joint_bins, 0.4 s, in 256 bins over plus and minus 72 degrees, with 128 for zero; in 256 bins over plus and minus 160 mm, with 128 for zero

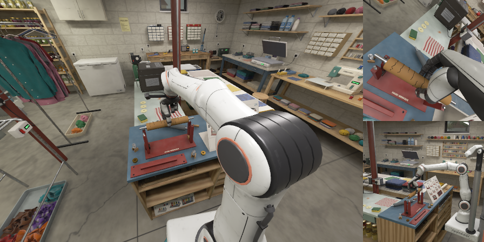R joints -12 3 97 -19 61 -12, 605 133 220, -17 -3 -99, 97 15 -17, 37, tips 21 37 177, 33 96 178, 8 96 178, -14 60 80, -31 59 72. Torso joints 457. Base. Camera 27 143 676, 77 -13 -62, -16 -99 0

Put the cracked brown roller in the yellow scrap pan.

128 129 106 120 153 119 42 128 128 128 128 128 128 128 128 128 127 129 127 128 128 128 128 128 128 128
